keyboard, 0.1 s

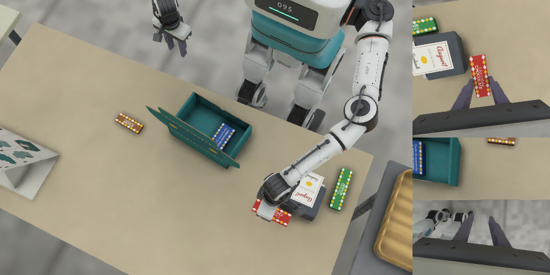R -206 1343 844, 0 100 0, -83 0 56, 45. L 100 1404 260, -3 100 -6, -46 -7 -89, 44. Base. Camera 2275, -7 94 35, 100 7 0

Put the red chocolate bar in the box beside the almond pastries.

L> a1 r15 w16 e6 x7
